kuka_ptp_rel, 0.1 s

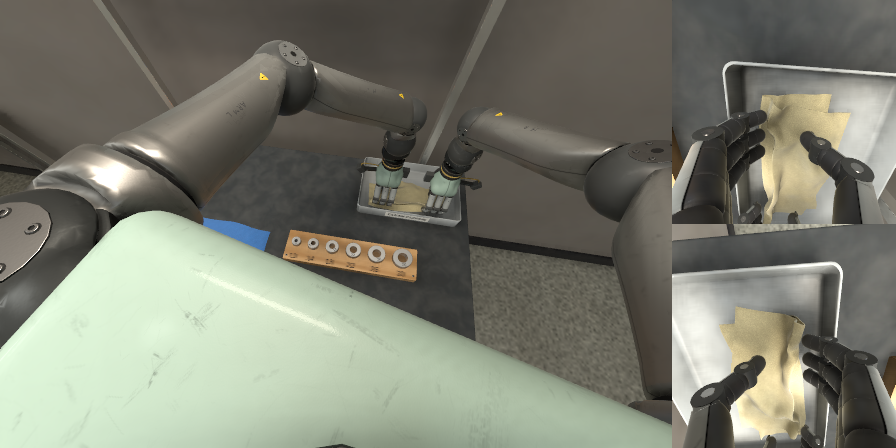R joints 84 6 -120 55 -60 12 -50, 623 -94 51, -1 0 -100, -97 -23 0, 42, tips 0 -31 145, 23 29 147, 0 29 147, -23 29 146. L joints 84 6 -118 63 -61 6 -17, 592 60 51, 1 1 -100, 98 21 1, 39, tips 0 28 145, 23 -28 147, 0 -29 146, -23 -29 146. Torso joints 883. Base. Camera 115 24 738, 41 17 -90, 39 -92 0

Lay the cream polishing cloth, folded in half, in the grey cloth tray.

R: PTP_REL {A1 0.21, A2 -0.02, A3 0.09, A4 0.09, A5 -0.19, A6 0.07, A7 0.05}
R: GRIP(43.5)
L: PTP_REL {A1 0.24, A2 0.21, A3 0.18, A4 0.54, A5 -0.21, A6 -0.11, A7 0.22}
L: GRIP(43.2)
